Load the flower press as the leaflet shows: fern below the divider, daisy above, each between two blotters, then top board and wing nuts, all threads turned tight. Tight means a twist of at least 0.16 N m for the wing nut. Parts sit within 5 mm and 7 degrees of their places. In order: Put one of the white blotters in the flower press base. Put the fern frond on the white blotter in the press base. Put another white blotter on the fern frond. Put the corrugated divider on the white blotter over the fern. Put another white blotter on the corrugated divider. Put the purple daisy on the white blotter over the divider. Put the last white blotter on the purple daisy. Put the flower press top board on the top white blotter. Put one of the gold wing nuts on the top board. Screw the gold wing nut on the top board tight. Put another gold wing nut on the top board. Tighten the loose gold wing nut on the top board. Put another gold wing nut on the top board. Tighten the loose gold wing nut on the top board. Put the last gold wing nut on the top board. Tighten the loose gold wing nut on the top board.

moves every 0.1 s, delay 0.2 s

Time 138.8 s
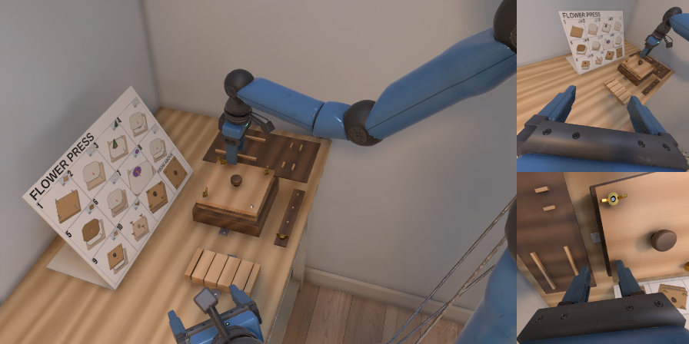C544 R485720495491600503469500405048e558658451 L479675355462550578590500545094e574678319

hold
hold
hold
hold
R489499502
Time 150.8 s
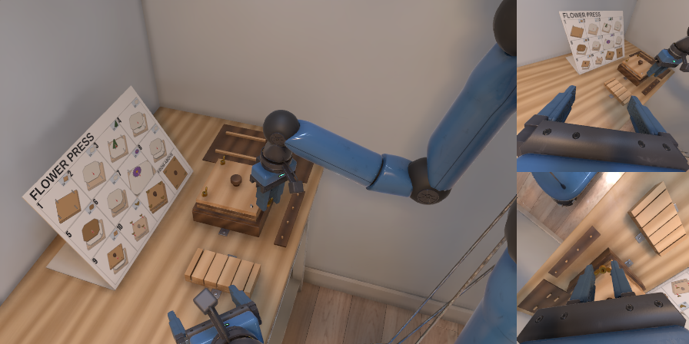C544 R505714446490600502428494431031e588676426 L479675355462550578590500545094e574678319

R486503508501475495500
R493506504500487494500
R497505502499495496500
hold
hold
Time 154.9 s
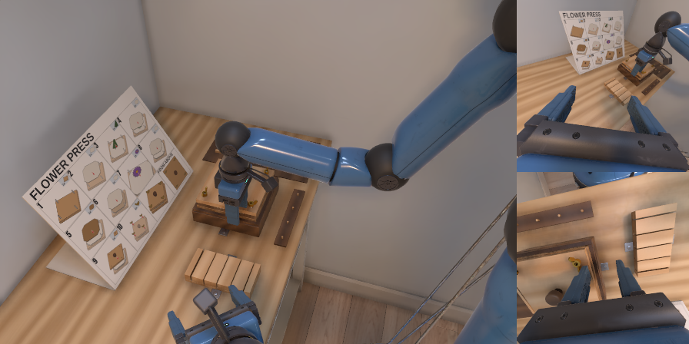C544 R488720442500600500469500405048e567668428 L479675355462550578590500545094e574678319

R513500511
R521500504
R525500496
R526500491
R520500487
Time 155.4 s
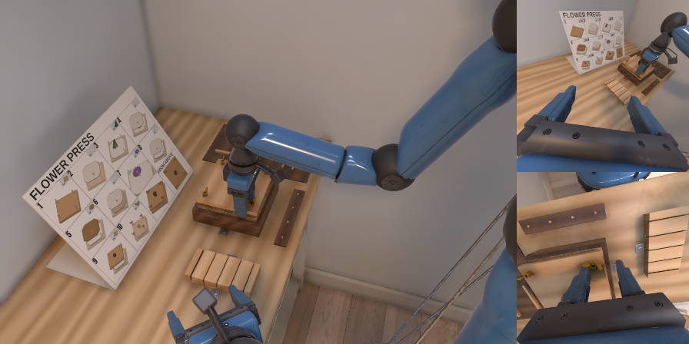C544 R494720448500600500469500405048e570670430 L478675355462550578590500545094e574678319

R509500484
R499500484
R494501485
R487501489
R480500497
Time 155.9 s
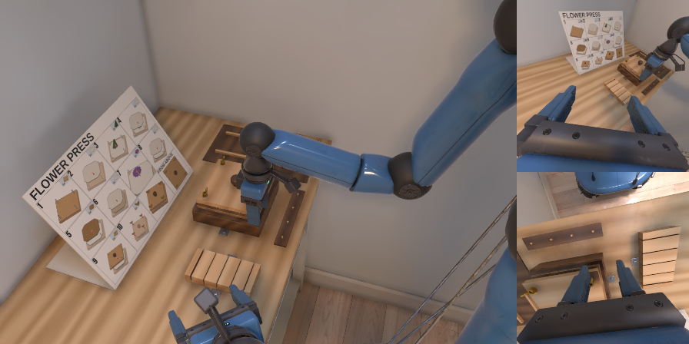C544 R500720441500600500469500405048e578673427 L479675355462550578590500545094e574678319

R476499504
R475499509
R481499513
R492500515
R501500516
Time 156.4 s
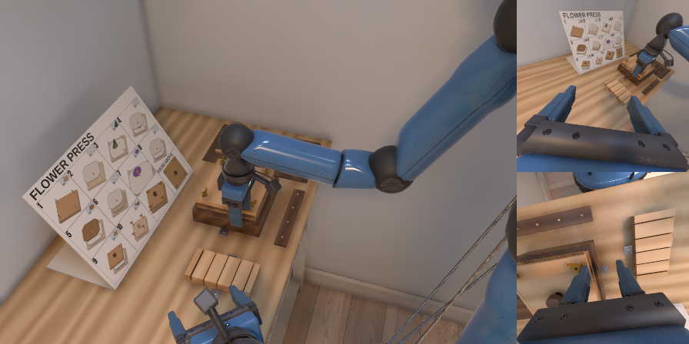C544 R490720441500600500469500405048e568669428 L479675354462550578590500545094e574678319

R506499515
R513499510
R521500504
R525501496
R526501491
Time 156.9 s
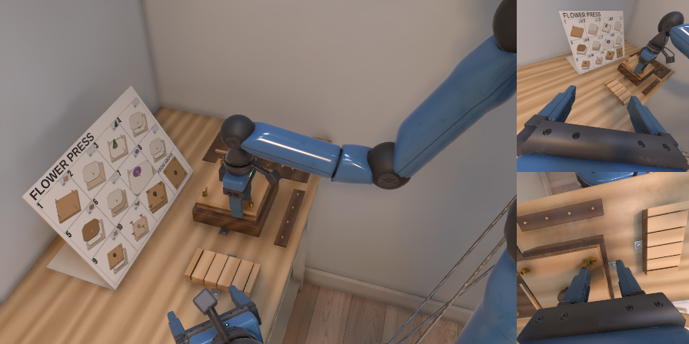C544 R492720448500600500469500405048e568669430 L478675355462550578590500545094e574678319

R520500487
R509500485
R499500484
R493500485
R487500489
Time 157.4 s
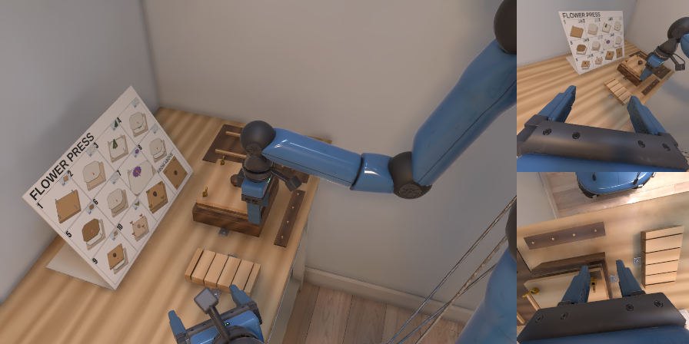C544 R501720443500600500469500405048e578673427 L479675355462550578590500545094e574678319

R480500496
R476499504
R475499509
R480500513
R492500515
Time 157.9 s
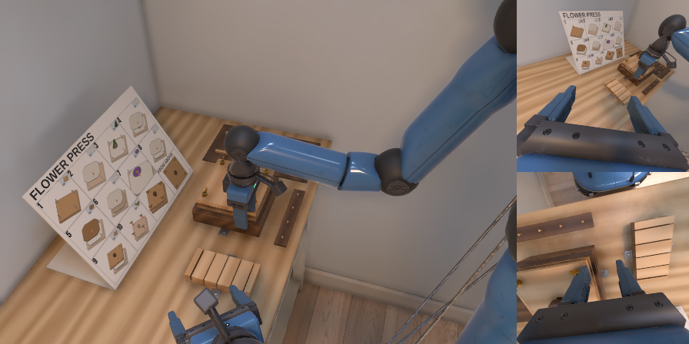C544 R492720440500600500469500405048e571671427 L479675355462550578590500545094e574678319

R501500516
R506499515
R507499512
hold
hold
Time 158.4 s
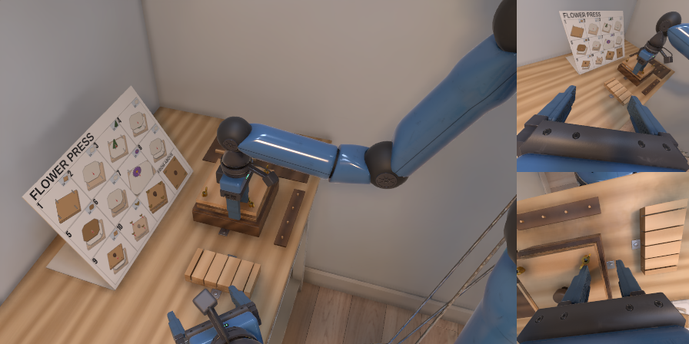C544 R489721448500600500469500405048e567668430 L479675354462550578590500545094e574678319

hold
hold
R512500498
R523500496
R527500492
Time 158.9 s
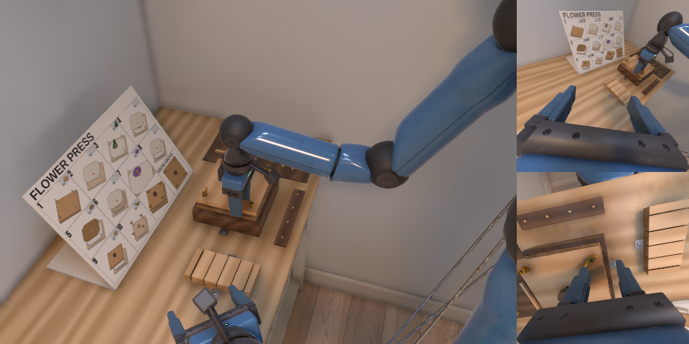C544 R490720449500600500469500405048e567669430 L478675355462550578590500545094e574678319

R524500489
R514500486
R503500484
R495500485
R491501487
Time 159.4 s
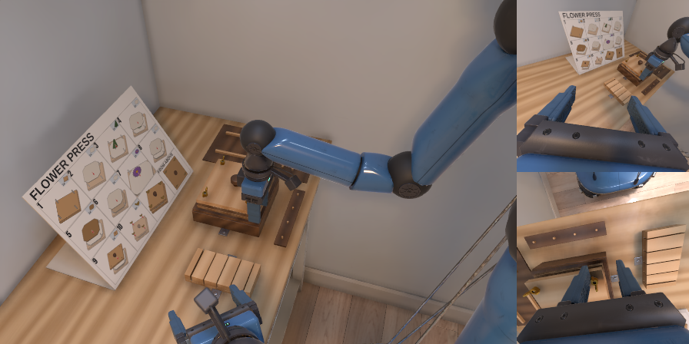C544 R501721443500600500469500405048e578673427 L479675355462550578590500545094e574678319

R484500493
R477499500
R474499507
R476499511
R487500514
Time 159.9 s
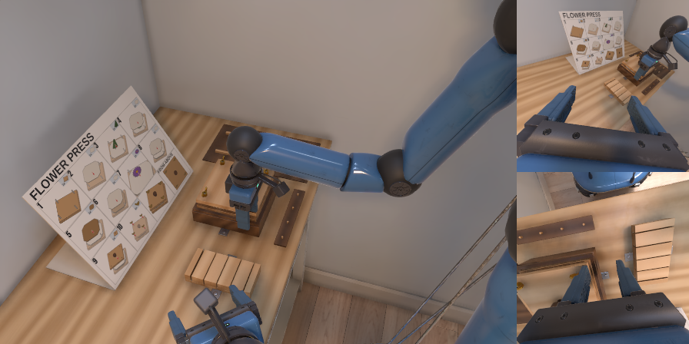C544 R493721440501600500469500405048e572671427 L479675355462550578590500545094e574678319

R497500516
R504500516
R509499513
R517499507
R523500500
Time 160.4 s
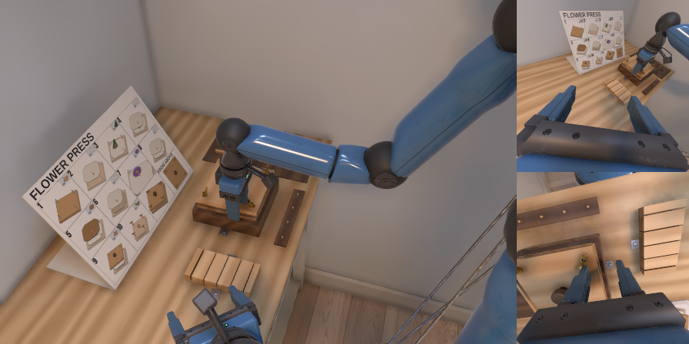C544 R489721447500600500469500405048e566668430 L478675354462550578590500545094e574678319

R526501493
R525501489
R515500486
R504500484
R496500485
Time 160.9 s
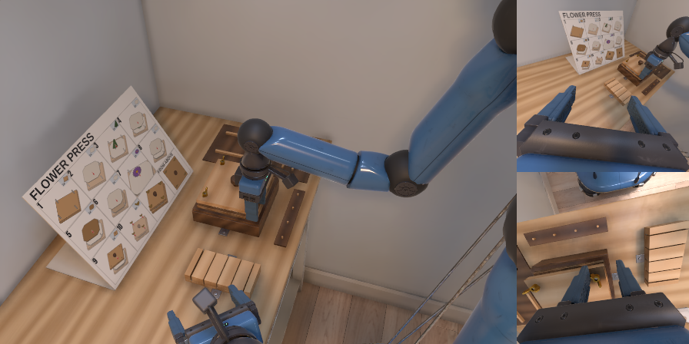C544 R500721445500600500469500405048e577673428 L479675355462550578590500544094e574678319

R493500488
R499500500
R506500514500502500500
R502500521500510500500
R494499522500520501500
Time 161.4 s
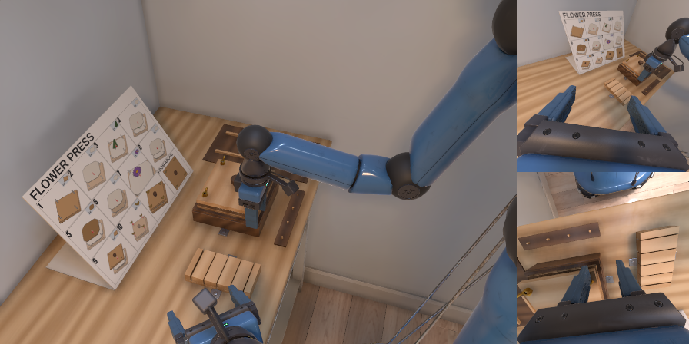C544 R500721441500600500469500405048e577673426 L478675355462550578590500545094e574678319

R490499518500532500500
R490500512500540500500
R494500505500543500500
R498499501500539500466
R500499500500524500500
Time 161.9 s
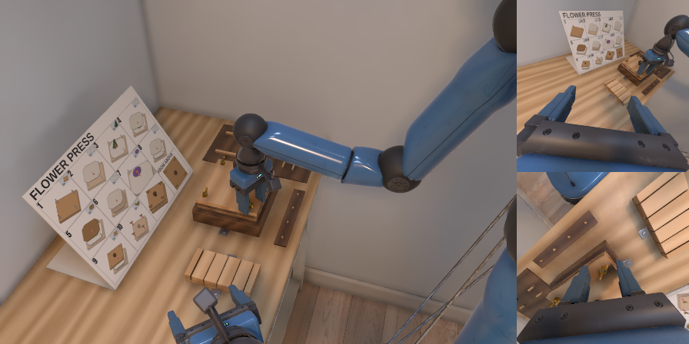C544 R497721451500600500424500435048e574671430 L478675355462550577590500545094e574678319

hold
R501500500
hold
hold
R500500500500501500500
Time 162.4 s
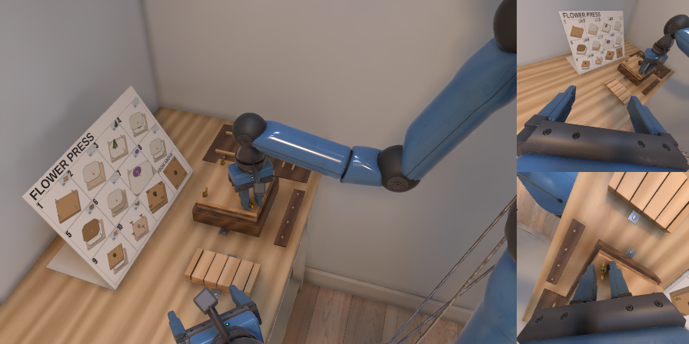C544 R497721451500600500408500460025e573671430 L479675355462550578590500545094e574678319

R500500500500506500500
R500499500500513500500
R500499500500523500500
R500500500500531500500
R500500499500536500500
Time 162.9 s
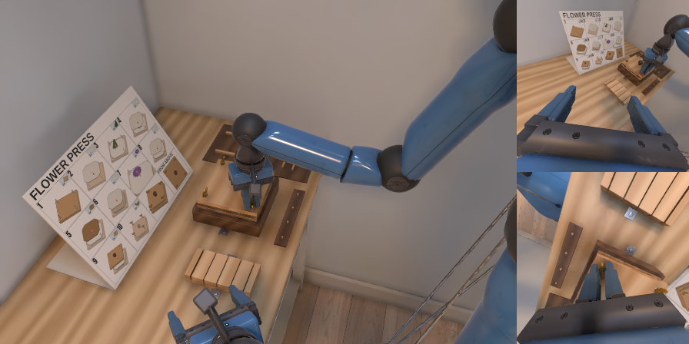C544 R497721451500600500404500473014e573671430 L479675355462550578590500545094e574678319

R500500499500538500500
R500500499500539500500
R500500500500538500500
R500500500500536500500
R499500500500534500500
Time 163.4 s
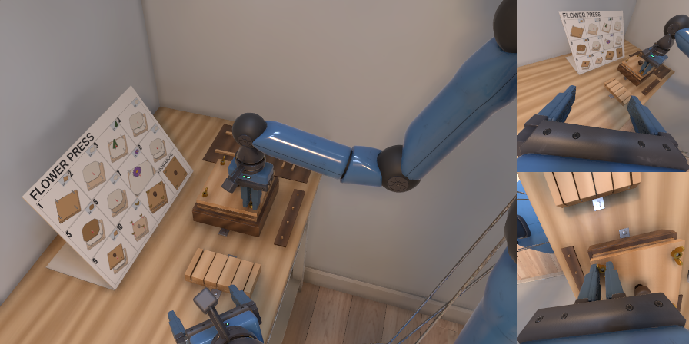C544 R497721451500600500409500542015e573671430 L479675355462550578590500545094e574678319

R499500499500526500500
R499500499501517501500
R499500499500509501500
R498500499500504500500
hold
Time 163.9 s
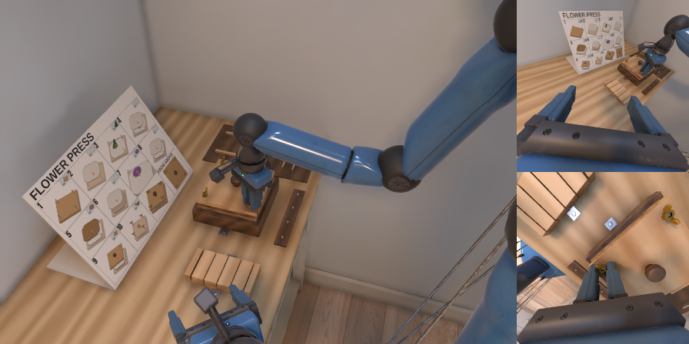C544 R497721451500600500437500578018e574671430 L479675355462550578590500545094e574678319

hold
R500500500500500500500
hold
hold
R499500499
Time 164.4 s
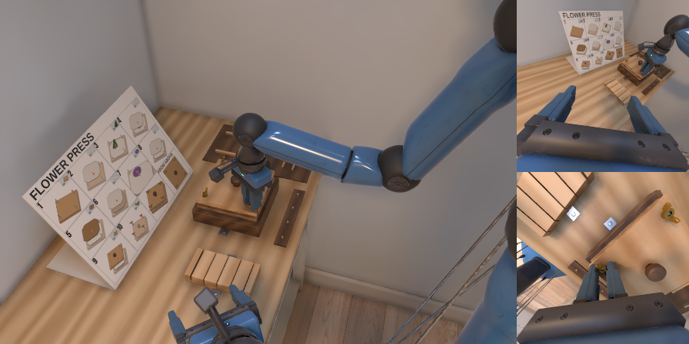C544 R497721451501600500437500578018e573671430 L479675355462550577590500545094e574678319

R500500500500500500500
hold
hold
hold
R500500500500500500500
hold
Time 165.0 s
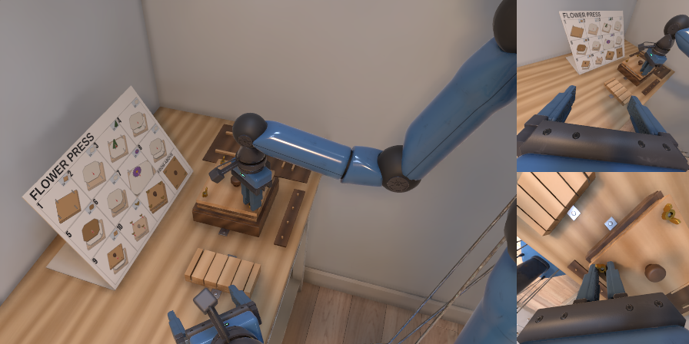C544 R497721451501600500436500577018e574671430 L479675355462550578590500545094e574678319

hold
hold
R500500500500501500529
hold
hold
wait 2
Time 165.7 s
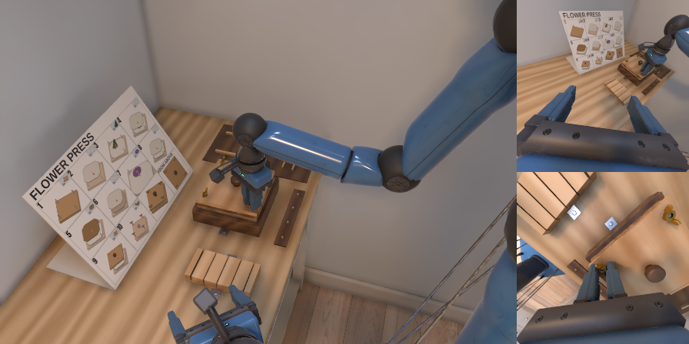C544 R497721451501600500435500576023e574671430 L479675355462550578590500545094e574678319

hold
R500498500500501500500
R499490499500504501500
R499481500499504502500
R508477511495504508500
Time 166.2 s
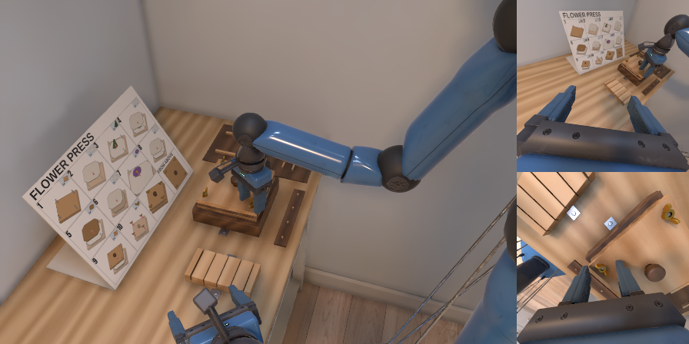C544 R497720451501600500437500578047e573671430 L479675355462550578590500545094e574678319

R518478524491506515500
R525480533488507521500
R527482536487508523500
R528482537487508524500
R527482537487508524500
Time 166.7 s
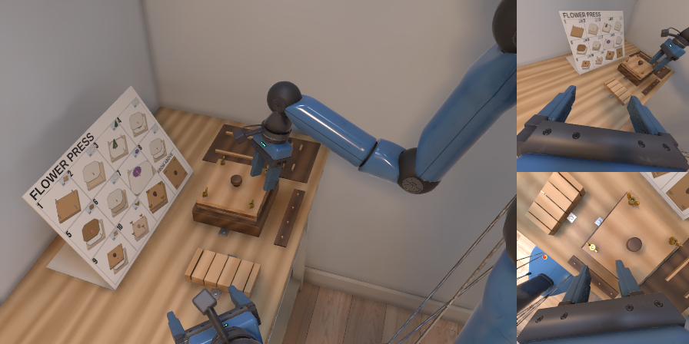C544 R505709462475596487447497584047e584674432 L478675355462550578590500544094e574678319

R526482537487508523500
R525482535487507522500
R520485528490506518500
R515490520494504512500
R508495511497502506500
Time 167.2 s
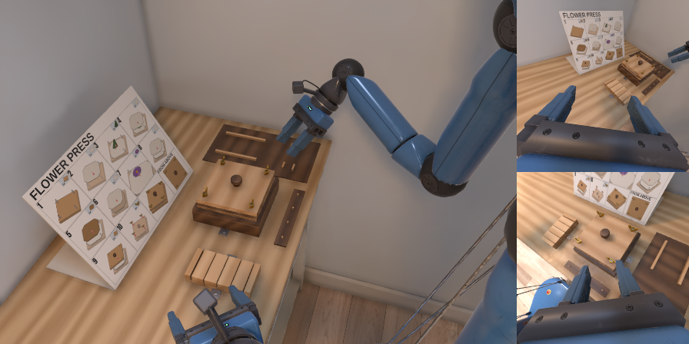C544 R518700479438574473459499591047e599677432 L479675355462550578590500545094e574678319

hold
hold
hold
hold
hold
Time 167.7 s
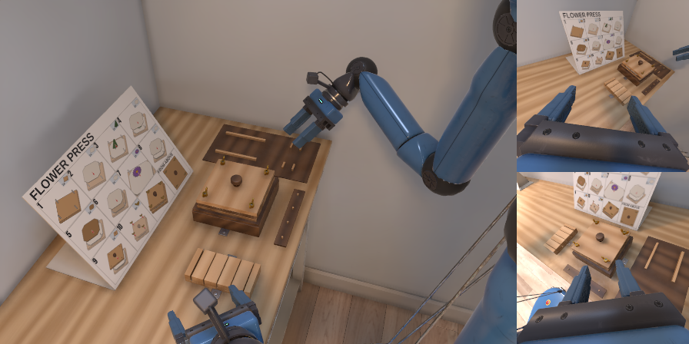C544 R522697485429564472463500593047e600677433 L479675355462550578590500545094e574678319

hold
hold
hold
hold
hold
hold
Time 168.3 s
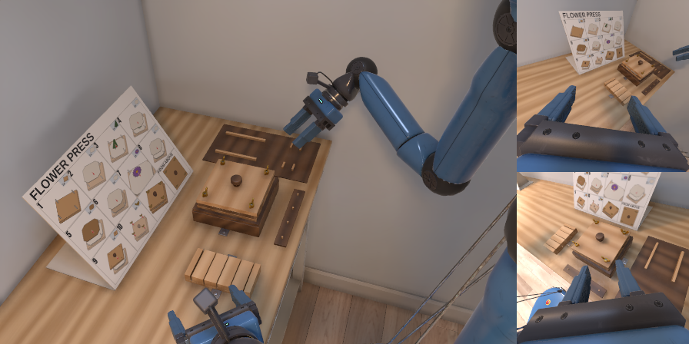C544 R522697485429564472463500593047e600677433 L479675355462550578590500545094e574678319

hold
hold
hold
hold
hold
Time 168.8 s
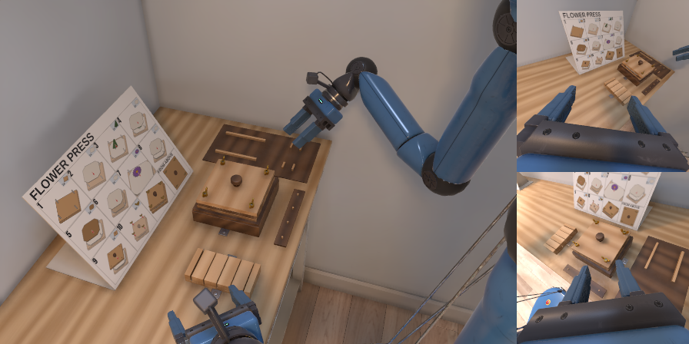C544 R522697485429564472463500593047e600677433 L479675355462550578590500545094e574678319

done
